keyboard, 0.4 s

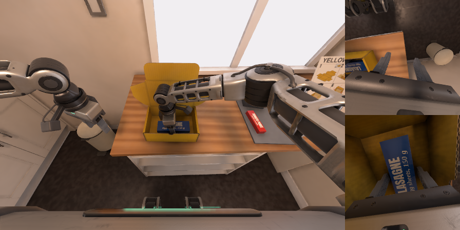R 4 486 311, 17 98 -1, -1 0 -100, 73. L -270 356 225, 0 100 0, -94 0 34, 60. Base. Head 0 52. Camera 1308, 0 79 62, 100 0 0

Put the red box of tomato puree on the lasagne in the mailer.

R> r42
